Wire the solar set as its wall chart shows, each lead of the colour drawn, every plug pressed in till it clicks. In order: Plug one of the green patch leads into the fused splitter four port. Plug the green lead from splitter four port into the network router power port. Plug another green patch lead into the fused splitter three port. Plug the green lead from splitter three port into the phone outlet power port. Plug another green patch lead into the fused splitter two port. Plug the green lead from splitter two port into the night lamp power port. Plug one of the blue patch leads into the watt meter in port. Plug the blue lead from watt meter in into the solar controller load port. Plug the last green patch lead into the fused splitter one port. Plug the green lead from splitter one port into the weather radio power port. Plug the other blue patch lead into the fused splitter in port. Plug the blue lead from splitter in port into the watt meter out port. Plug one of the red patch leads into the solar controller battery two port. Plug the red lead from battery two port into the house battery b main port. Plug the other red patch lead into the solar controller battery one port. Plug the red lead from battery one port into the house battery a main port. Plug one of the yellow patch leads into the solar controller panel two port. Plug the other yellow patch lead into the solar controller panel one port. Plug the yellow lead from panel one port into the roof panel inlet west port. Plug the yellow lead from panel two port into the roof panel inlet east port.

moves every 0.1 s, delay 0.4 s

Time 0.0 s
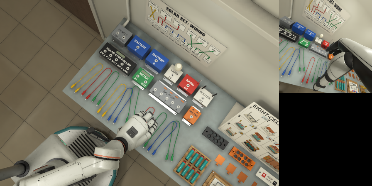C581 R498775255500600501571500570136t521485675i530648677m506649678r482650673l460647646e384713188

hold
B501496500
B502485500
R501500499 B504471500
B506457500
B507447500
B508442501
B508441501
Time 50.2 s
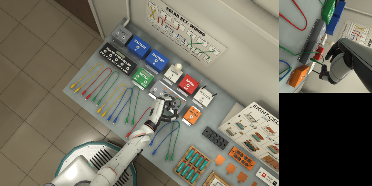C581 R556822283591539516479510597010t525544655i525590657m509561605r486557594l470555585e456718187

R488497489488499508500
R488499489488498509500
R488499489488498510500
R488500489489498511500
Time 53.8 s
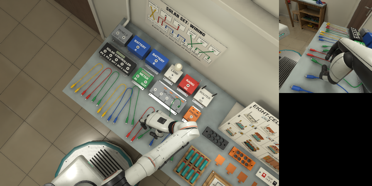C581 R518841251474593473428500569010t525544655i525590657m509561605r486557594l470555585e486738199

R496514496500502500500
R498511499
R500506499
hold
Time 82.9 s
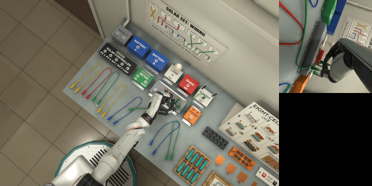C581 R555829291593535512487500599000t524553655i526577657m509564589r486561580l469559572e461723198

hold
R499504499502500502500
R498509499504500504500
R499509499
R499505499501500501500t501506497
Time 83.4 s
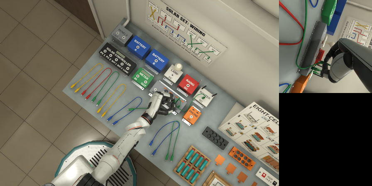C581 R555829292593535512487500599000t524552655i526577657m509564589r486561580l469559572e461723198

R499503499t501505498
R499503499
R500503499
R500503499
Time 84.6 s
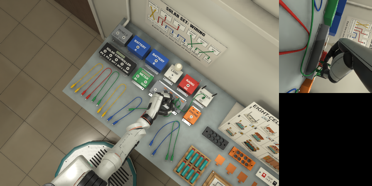C581 R555834292591538513487496599000t524553655i526577657m509564589r486561580l469559572e463725201

R499510497t504522488m500500499r500500499l500500499
R499512497
R500513497
R500511497
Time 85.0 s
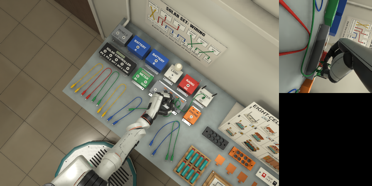C581 R555835292592538513487497599000t523553655i526577657m509564590r486561580l469559573e464726201

R499508497
R499504498
R499500499
R499499499
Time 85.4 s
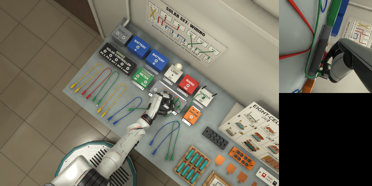C581 R555837292592537513487497599000t522554655i526577657m509564589r486561580l469559572e465727202

hold
hold
R499500499t502512494i502488493
Rt499500500i500499500
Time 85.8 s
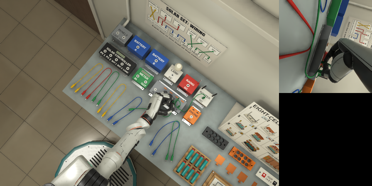C581 R555837292592538513487497599000t522554655i526577657m509564589r486561579l469559572e464726202

Rt500499500i500501500
R500500499t500498500i500502500
Rt501498500i500502500
Rt501497500i500503500
Rt501492499i499509499m500499506r500500504l501498504
Ri499509499m500499508r500498505
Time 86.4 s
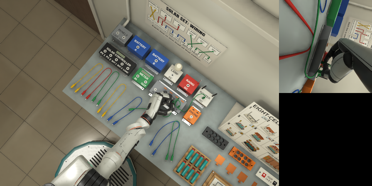C581 R555837292592538513487497599000t521552655i526578658m509564589r486561579l469559572e464726202

Rt501496500m500500508r500497510l501497508
Rm500500509l500499505
Rm500499508r500500505l500500504
Rt501501500m500500503r500500503l501500502
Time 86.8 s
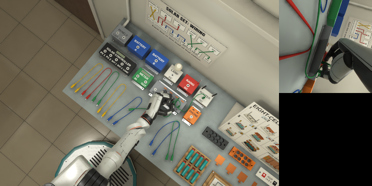C581 R555837292592538513487497599004t523548655i526583657m509563590r486561581l469559573e464726202

Rm500500503r500500503l501500502
Rl501500502
Rr500499502l500500502
R499499499
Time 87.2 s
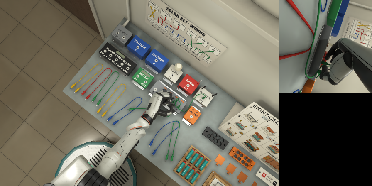C581 R555837292592538513487497599011t523544655i525589657m509562603r486558590l469556581e464726202

R497498499l500499501
R495495498
R493491498
R491488498
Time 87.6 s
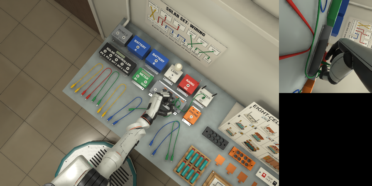C581 R555837292592538513487497599010t524545655i525589657m509562605r486557594l469556584e464726202

R491483498
R494477498501500501500
R495473499502501504500
R493475498500503508500
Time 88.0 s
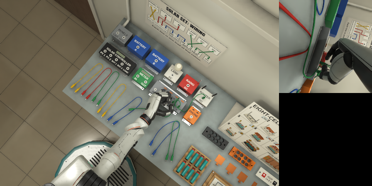C581 R552835291592538513487497599010t524545655i525589657m509562605r486557594l469555584e463725201

R489478498499503511500
R484484497498502513500
R482490497497501514500
R481493497497500515500
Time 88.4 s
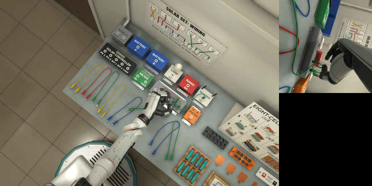C581 R550826291590541513488495599010t524545655i525589657m509562605r486557594l469555584e457721195

R481496497497500516500
R480498496497500516500
R481499496497500517500
R482499496496499517500
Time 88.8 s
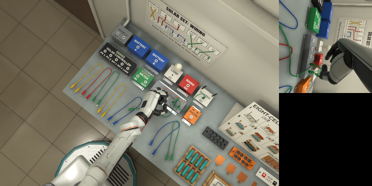C581 R542821290581558509491497600010t524545655i525589657m509562605r486557594l469555584e450717186

R482501497496499518500
R482502497497499518500
R483503497497499518500
R484503497497499518500
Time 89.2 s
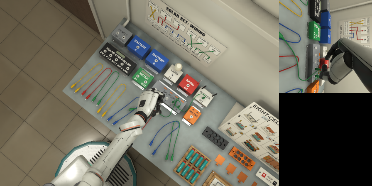C581 R533821289565576506491500600010t524545655i525589657m509562605r486557594l469555584e447715182

R486504496497499518500
R487506496497499518500
R488507497498499518500
R489508497498499518500
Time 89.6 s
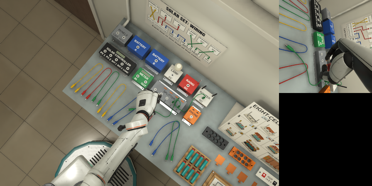C581 R523823288543590503488503599010t524545655i525589657m509562605r486557594l469555584e448715181

R491510497498499518500
R493512497498500518500
R494513498498500518500
R495514498498500518500
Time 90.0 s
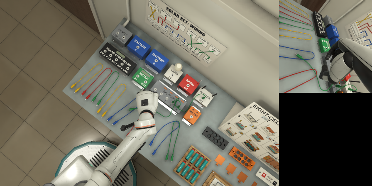C581 R516826287519598500485503599010t524545655i525589657m509562605r486557594l469555584e452716184

R496514497498500518500
R497515497499500518500
R496515498499501516500
R495517498499501513500
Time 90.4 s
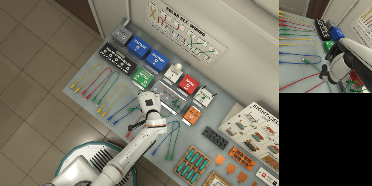C581 R511831286493600497483502599010t524545655i525589657m509562605r486557594l469555584e460720190

R495513498499500509500
hold
hold
hold
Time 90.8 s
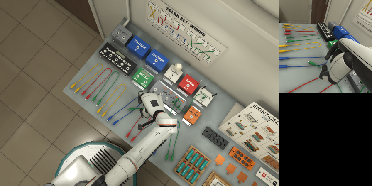C581 R508837285469595494483500599010t524545655i525589657m509562605r486557594l469555584e471727197

hold
R493502498
R486504497
R480506496
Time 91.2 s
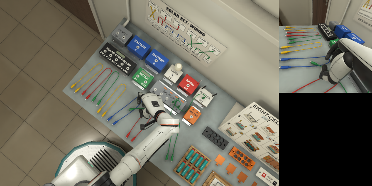C581 R507839285463593494483500598010t524545655i525589657m509562605r486557594l469555584e474730199

R479507496
R482512496
R488515497
R495515498
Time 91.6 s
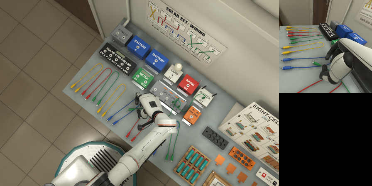C581 R503841284463593494483500599010t524545655i525589657m509562605r486557594l469555584e473729199

R498512499
R499509499
R499505499
hold
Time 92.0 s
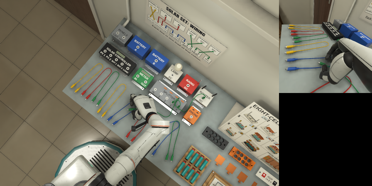C581 R496847283463593494483500599010t524545655i525589657m509562605r486557594l469555584e471727198

hold
Rt500505500i500495500
hold
Ri500495500
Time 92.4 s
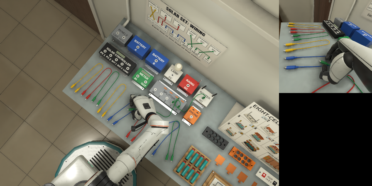C581 R496850283463593494483500599010t524545655i525589657m509562605r486557594l469555584e472729200

Rt500502500i501495500
Rt500502500i501495500
R500500499t500503500i501495500
Rt500503500i500495500
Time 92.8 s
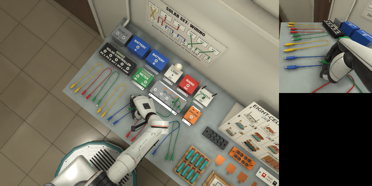C581 R496850283463593494483500599003t524549654i525585657m509562605r486557594l469555584e472729200

Rt499504500i499501500
Rt500503498i500496498m500500499r500501498
Rt501507497i502492496m500500495r500500496l501501497
Rt501510495i502488494r500500496l502501496
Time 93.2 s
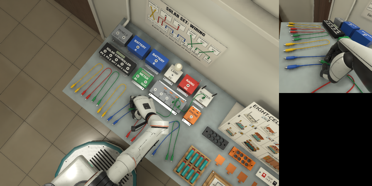C581 R496850283463593494483500599000t525551655i526580657m509562605r486557594l469555584e472729200

Rm500500495r500500496
R499500499t501511495m500500496r500500496l501501496
Rm500500496r500500496
Rm500500496r500501496l500501497
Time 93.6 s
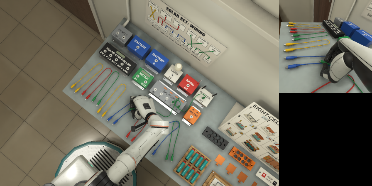C581 R496850283463593494483500599000t525552654i527578656m509562602r486557591l470556582e472729200

Rm500500496r500501496l500501497
R499496499500499499500i502490495m500500496r500501496l500501497
R499489499500499496500m500500496r499501496l500501497
R498481499500498491500t501509496i501492496m500501496l500501497
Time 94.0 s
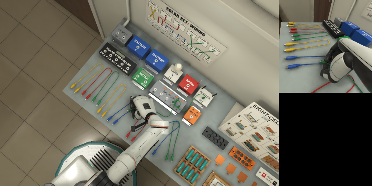C581 R496850283463593494483500599000t525552654i526577656m509562597r486557586l470557578e472729200

R497477499500496486500t501508497i501493497r499502498
R497476499499495482500t501509496i501492496m500502498l500501499
R500477498499495481500t502510495i502491495r500502499
R504478497499496482500t502511495i502490495r500502499
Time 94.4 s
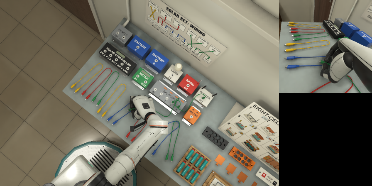C581 R496848283467594493482501598000t524552654i526577656m509562591r486558581l469558574e470727199

R509479497500497481500
R513482496500497481500
R516485495500498481500
R519488495500499481500
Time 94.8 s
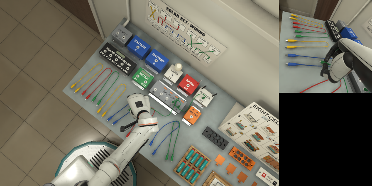C581 R497839282493599491476507597000t524552654i526577656m509564589r486560580l469560572e459720192

R522489495500499481500
R524491494501499481500
R525493494502499480500
R527493493502498480500
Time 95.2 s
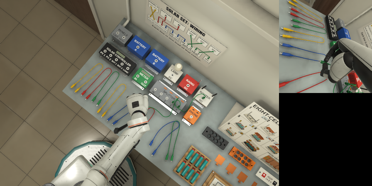C581 R505832281521597492477514596000t524552654i526577656m509564589r486561579l469560572e450716184

R529494493502498481500
R532494492503498481500
R535495491504497481500
R533496491504497483500
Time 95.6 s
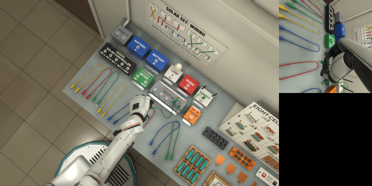C581 R517828279548588494480518596000t524552654i526577656m509564589r486561579l469560572e446714179

R530497492504497486500
R527498492504497489500
R530498491504496489500
R536497490506495489500
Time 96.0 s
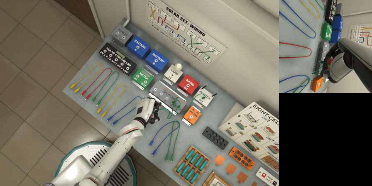C581 R532824277570572500481518597000t524552654i526577656m509564589r486561579l469560572e445714177

R540496489507494489500t501510495
R541497489507493489500t501511495
R542497490507492490500
R542497490507491491500
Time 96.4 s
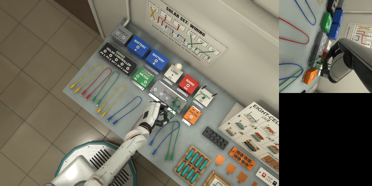C581 R546822275581558508479515597000t524552654i526577656m509564589r486561579l469560572e447714178

R543498490507489492500t502510495
R543500490507488494500t501509496i501492496
R539505493507487496500t502510495i502491495
R527514498505485497500t502511495i502490495
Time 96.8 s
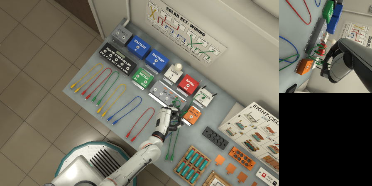C581 R564820272587544523470508595000t524552654i526577656m509564589r486561579l469560572e456716180

R512521502503487499500
R500519504501491501500
R494513505500495501500t501509496i501492496
R495506502t501505498i501495498
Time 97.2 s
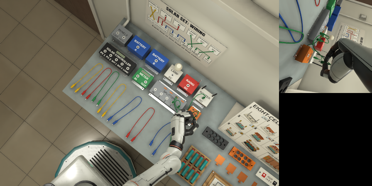C581 R581821270583535544453502588000t524552654i527577656m509564589r486561579l469560572e473723182

hold
hold
hold
hold
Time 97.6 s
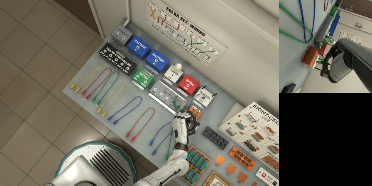C581 R581829273577535554442500582000t524552654i526577656m509564589r486561579l469560572e484730184

R499498501
hold
hold
hold
R499502499502500502500
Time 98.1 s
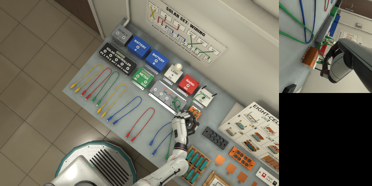C581 R581829273577535554442500582000t524552655i527577657m509564589r486561579l469560572e484730184

R499505499503500504500
R500506499504500504500
R499505500504500503500
R499505499
